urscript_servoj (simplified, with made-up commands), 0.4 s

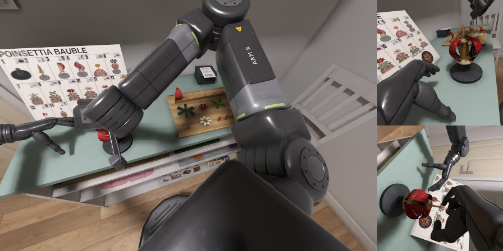R joints 121 27 -108 132 47 -74 45, 450 -48 981, 57 -37 -74, 55 83 0, 22, tips 16 21 107, 16 73 108, 7 44 74, -10 40 66, -21 39 60. L joints 67 21 -43 51 105 -86 -48, 563 86 861, -37 -39 -84, -31 91 -29, 96, tips 15 12 123, 21 -106 124, 4 -106 125, -13 -107 122, -28 -104 102. Torso joints 230. Base. Head -43 49. Camera 100 -52 1308, 40 -44 -80, -67 -74 7
right: servoj([2.1179, 0.4758, -1.8886, 2.2967, 0.8183, -1.2945, 0.7907])
right: rq_move(196)
right: set_thumb([0.016, 0.021, 0.107])
right: set_index([0.016, 0.073, 0.108])
right: set_middle([0.007, 0.044, 0.074])
right: set_ring([-0.010, 0.040, 0.066])
right: set_little([-0.021, 0.039, 0.060])
left: servoj([1.1651, 0.3614, -0.7448, 0.8877, 1.8399, -1.5028, -0.8425])
left: rq_move(0)
left: set_thumb([0.015, 0.012, 0.123])
left: set_index([0.021, -0.106, 0.124])
left: set_middle([0.004, -0.106, 0.125])
left: set_ring([-0.013, -0.107, 0.122])
left: set_little([-0.028, -0.104, 0.102])
set_torso([0.230])
set_base([0.000, 0.000, 0.0000])
set_head([-0.7418, 0.8546])

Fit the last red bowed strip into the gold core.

right: servoj([2.1643, 0.8779, -1.9972, 2.3762, 0.7857, -1.0576, 0.5152])
right: set_little([-0.021, 0.039, 0.059])
left: servoj([1.1650, 0.3604, -0.7453, 0.8850, 1.8396, -1.5030, -0.8444])
set_base([0.000, 0.000, 0.0002])
